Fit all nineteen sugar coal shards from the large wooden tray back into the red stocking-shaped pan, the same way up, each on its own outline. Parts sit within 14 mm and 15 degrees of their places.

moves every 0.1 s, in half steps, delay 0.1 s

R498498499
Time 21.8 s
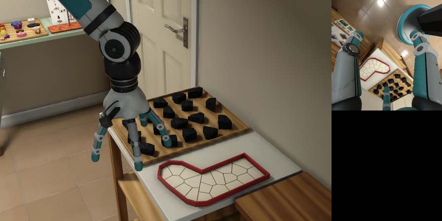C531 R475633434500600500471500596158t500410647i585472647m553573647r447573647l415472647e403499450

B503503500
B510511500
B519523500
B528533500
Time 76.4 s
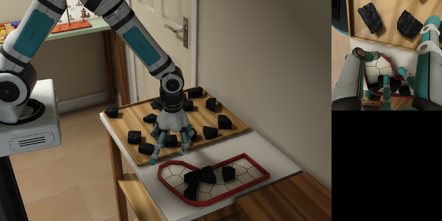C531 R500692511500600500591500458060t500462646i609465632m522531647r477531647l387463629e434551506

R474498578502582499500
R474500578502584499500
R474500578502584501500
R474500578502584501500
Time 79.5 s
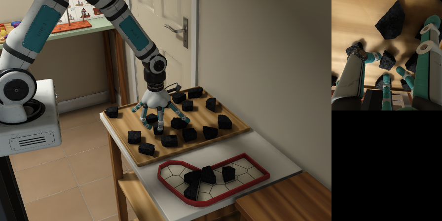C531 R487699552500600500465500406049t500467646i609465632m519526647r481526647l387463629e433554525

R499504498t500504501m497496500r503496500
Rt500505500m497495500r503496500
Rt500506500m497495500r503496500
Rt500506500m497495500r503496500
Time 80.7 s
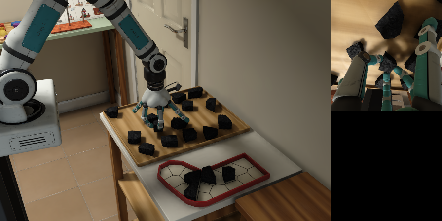C531 R488694551500600500466500406037t500473647i606466636m515521647r484521647l392465633e430551522

R536452425500468500500
R546460400500458500500
R552476387500454500500
R555488384498452499500
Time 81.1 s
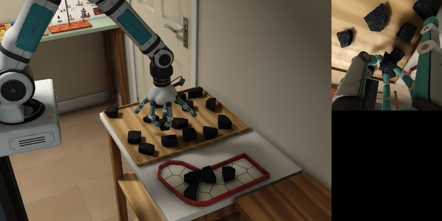C531 R496685534500600501492501400037t500473647i608465633m515521647r484521647l394466635e429548512

R555496384498450499500
R555498384498450499500i499500501r502498499
R555498384498450499500
R555498384498450499500
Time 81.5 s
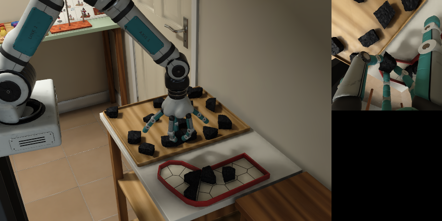C531 R508684508500600500529500404037t500473647i609465633m515521647r484521647l394466635e436552502

R555498384498450499500i500500499
R554498386498452499500
R547498399498456499500
R538498417500464500500
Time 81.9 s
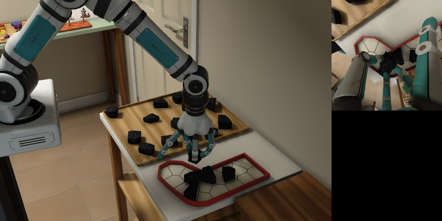C531 R521684483500600500561500421037t500473647i605466636m515521647r484521647l394466635e443558492

R524498446501476498500
R511498472499488498500
R503498490
hold
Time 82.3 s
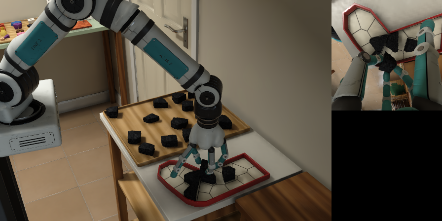C531 R525684473500600500573500432037t500473647i604466637m515521647r484521647l394466635e445560488

hold
hold
hold
R499498502
hold
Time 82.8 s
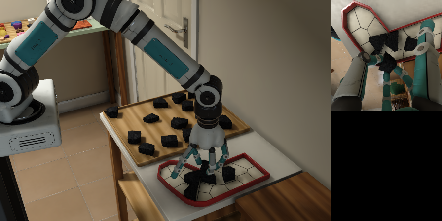C531 R525684473500600500573500431037t500473647i604466637m515521647r484521647l394466635e445560489

R498498501
hold
hold
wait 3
R498512499503494505500
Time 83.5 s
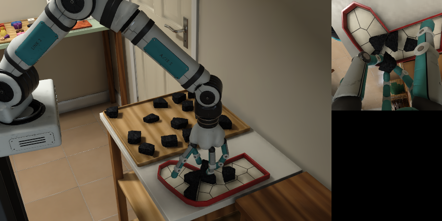C531 R526684473500600500573500431037t500473647i604466637m515521647r484521647l394466635e445560489

R501528498504490509500m499497499
R501536498503494511500
R502534499503498511500
R501532498502500509500
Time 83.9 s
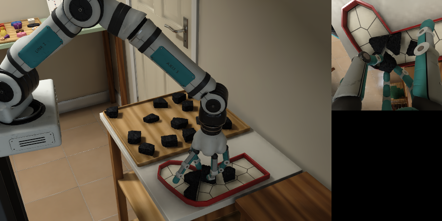C531 R526691473492600502576508435037t500473647i604466637m516521647r485521647l394466635e451567487

R500532500501500504500
R498528501
R497522503500502500500
R497516503
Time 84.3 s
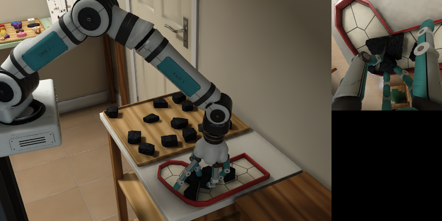C531 R526698474490599503575510434037t500473647i604466637m516521647r485521647l394466635e454571487

R498510501
R498504501
hold
hold
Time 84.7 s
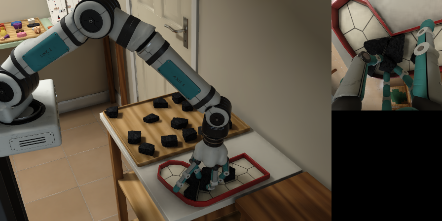C531 R526700474490599503575509434037t500473647i604466637m516521647r485521647l394466635e455572487

hold
Rt500501499i502499498m499499499r501499499
R496496499t500499500i501500500m500499500r500499500
R496494501m500501500r500501500
R494494500m501501500r499501500
Rt500499500m501501500r499502500
R496494501m501501500
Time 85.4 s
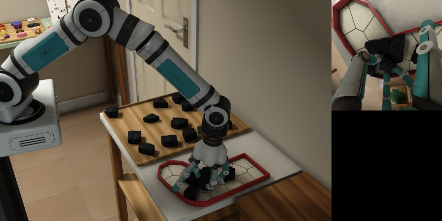C531 R525699474490599503575509434039t500472647i604466637m516522647r484522647l394466635e454571487

R498490501t500495500i501499499m503504500r497504500l498499499
R498486501t500492500i505498496m504507500r495507500l496499497
R496480501t500490500i506498495m506509500r494509500l495498496
R493476504t500489500i506498495m506510500r493509500l496499496
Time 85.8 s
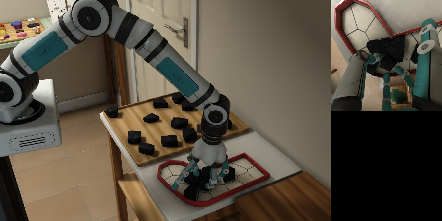C531 R525697474490599503575509434050t500466647i607465634m519526647r481527647l392465633e453569487

R478476519501502498500t500492500i504499496m506508500r494508500l497499497
R460478541499502498500l498499498
R435484568499502496500
R413492589499504496500i504499496
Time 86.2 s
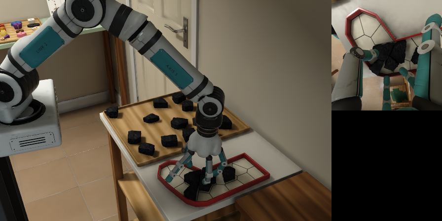C531 R519692481492600502574508433071t500456647i610464632m526535647r474535647l388464630e446561492

R402496601497504495500i504499496
R399498604498504493500
R399502604500504494500
R402504601499504496500
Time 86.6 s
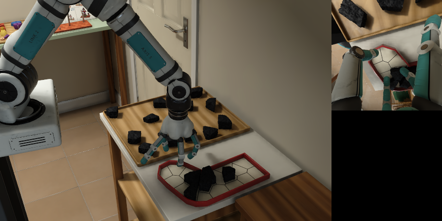C531 R498692503497600501572503431072t500456647i610464632m526535647r474536647l388463629e433550502

R410506590499504496500
R425506574501504496500
R451504547
R476502523
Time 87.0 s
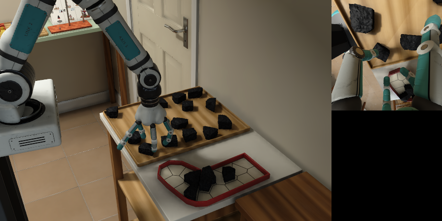C531 R480694521500600500570499429072t500456647i610465632m526535647r474536647l388463629e425546509

R492502508
R498500501500500500500
hold
hold
